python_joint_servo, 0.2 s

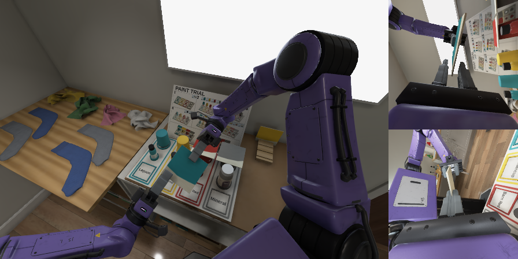R joints 142 18 -7 107 73 -106 124, 390 -177 247, -39 85 -34, 58 -6 -82, 2. L joints 86 32 51 124 -99 72 5, 381 -77 234, 40 -85 34, 58 -6 -81, 26. Torso joints 765. Base. Camera 122 -39 684, 63 -33 -70, -47 -88 0
right.servo_j([2.486, 0.320, -0.115, 1.866, 1.269, -1.843, 2.164])
right.gripper.move(0.002)
left.servo_j([1.506, 0.566, 0.899, 2.168, -1.733, 1.251, 0.085])
left.gripper.move(0.026)
torso.move(0.765)
base.move(0.000, 0.000, 0.000)

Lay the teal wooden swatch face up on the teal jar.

right.gripper.move(0.000)
left.gripper.move(0.000)
